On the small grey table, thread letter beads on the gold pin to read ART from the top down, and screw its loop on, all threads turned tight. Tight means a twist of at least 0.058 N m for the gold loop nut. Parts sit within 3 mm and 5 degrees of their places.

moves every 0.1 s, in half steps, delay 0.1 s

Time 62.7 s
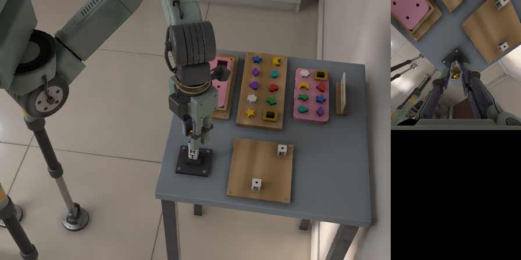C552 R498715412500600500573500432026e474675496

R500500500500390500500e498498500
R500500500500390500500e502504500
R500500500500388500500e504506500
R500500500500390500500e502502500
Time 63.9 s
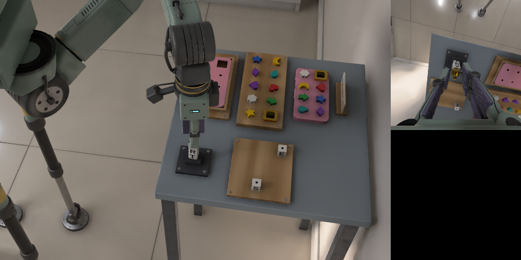C552 R498715412500600500483500599026e474676496

R500500500500450500500e506510502
R500500500498478500500
hold
hold
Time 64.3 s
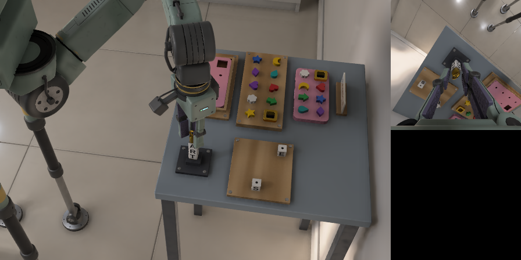C552 R498715412500600500452500588026e475677496

R500500500500500500484
hold
hold
hold
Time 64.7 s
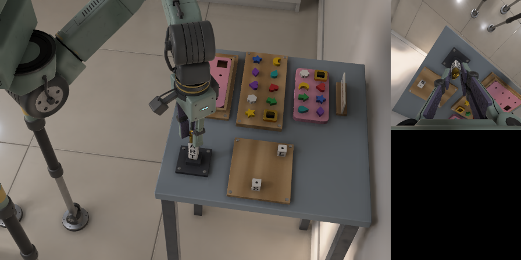C552 R498715412500600500452500588017e475677497

hold
hold
R500500500500500500493
R500500500502500500504
hold
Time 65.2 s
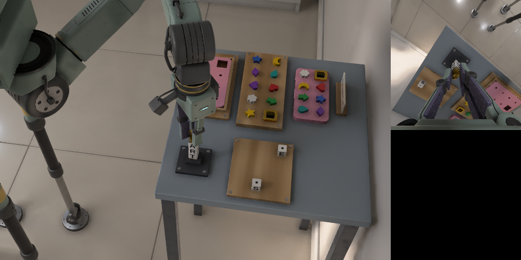C552 R498715412500600499452501588016e475677497

hold
hold
hold
hold
R500500500500544500500
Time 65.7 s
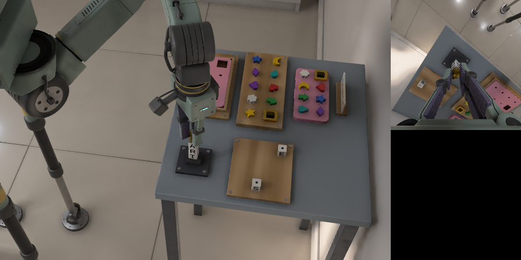C552 R498715412500600500452500588016e475676496

R500500500500588500500
R500502500500602502500e532546491
R500500500500602502500e514520495
R500500500500606500500e502504500
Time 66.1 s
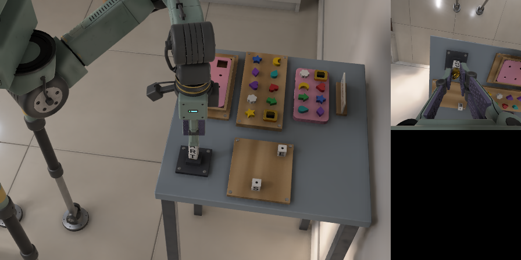C552 R498715412500600500511500599016e480684495

R500500500500606498500e500498498
R500500500500608498500e498496500
R500500500500604500500e498496500
R500500500502604500500e504504498
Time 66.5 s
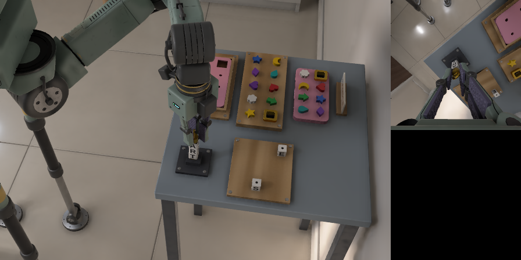C552 R498715412500600499579501562016e480684495

R500500500500604498500e502502498
R500500500500606498500e496494502
R500500502500606500500e500500500
R502500500500606500500e500500500
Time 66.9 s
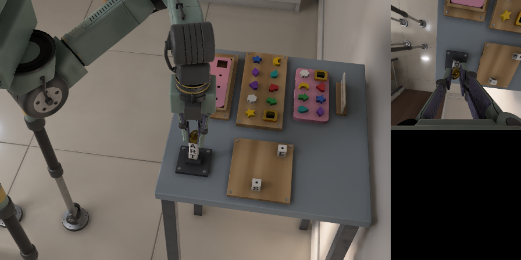C552 R498715412500600500599500488016e480684495

R502500500500606500500e496494500
R500500500500606498500e500500500
R500500500500606498500e500500502
R500500500500606500500e504504498
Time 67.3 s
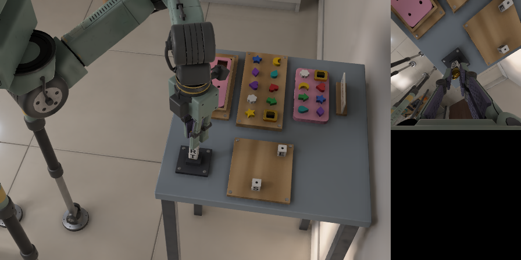C552 R498715412500600500562500422016e480684495

R500500500500608500500e502504500
R500500500500606500500e496496502
R500500500500606500500e498500502
R500500500500606500500e500502500
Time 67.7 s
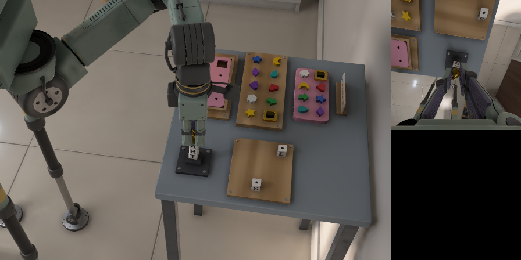C552 R498715412500600500487500401016e480684495

R500500500500604500500e500502502
R500500500500606500500e506508498
R500500500500598500500e516524493
R500500500500562500500
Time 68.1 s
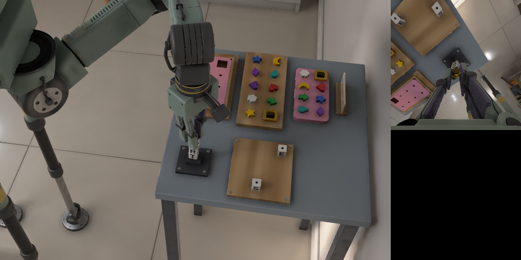C552 R498715412500600500421500438016e481685495

hold
R500500500500504500500
hold
hold
R500500500500500500510
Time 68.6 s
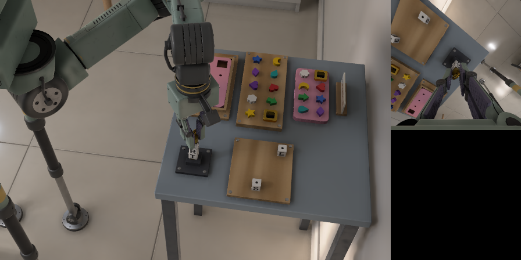C552 R498715412500600500411500454016e483689494

hold
hold
hold
R500500500500492500500
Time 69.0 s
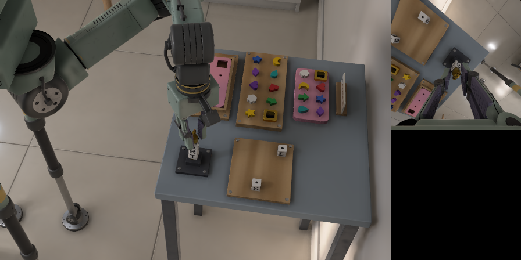C552 R498715412500600500411500454025e483689494

R500500500500454502500e486478507
R500500500500412502500e470454511
R500498500500392500500
R500498500500388498500e462444510
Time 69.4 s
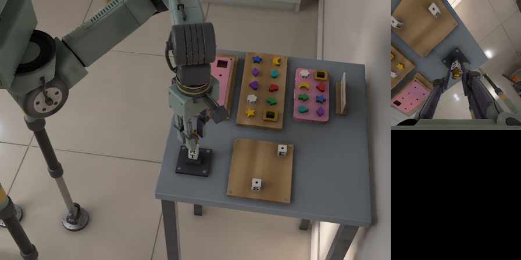C552 R498715412499600500431500428026e480684495

R500500500500386500500e476464505
R500500500500390500500e486482503
R500502500500388500500e492492502
R500500500500388500500e500500502
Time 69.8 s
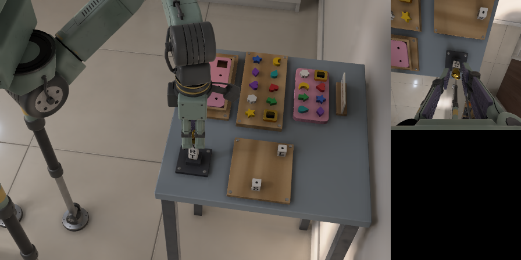C552 R498715412500600500507500400026e475676496

R500498500500390500500e504506502
R500500500500390500500e500502500
R500500500500390500500e498498500
R500500500500388500500e502502500
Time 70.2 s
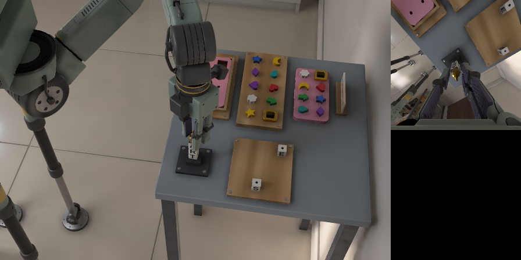C552 R498715412500600500578500438026e474676496

R500500500500390500500e506508500
R500500500500388500500e502504500
R500500500500390500500e498498500
R500500500500386500500e496494500
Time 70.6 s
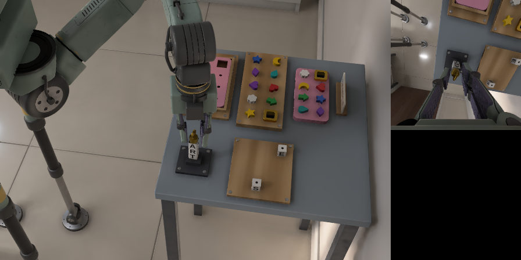C552 R498715412500600500599500516026e475676496

R500500500500388500500e496494500
R500500500500390500500e498498500
R500500500500388500500e502504500
R500500500500388500500e504506500
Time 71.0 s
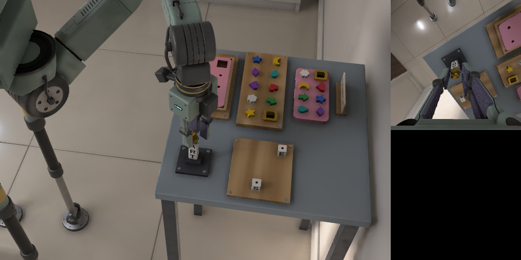C552 R498715412500600500563500578026e474675496

R500500498500388500500e502500500
R500500500500394500500e500500500
R500500500500418500500
R500500500500450500500e500502502
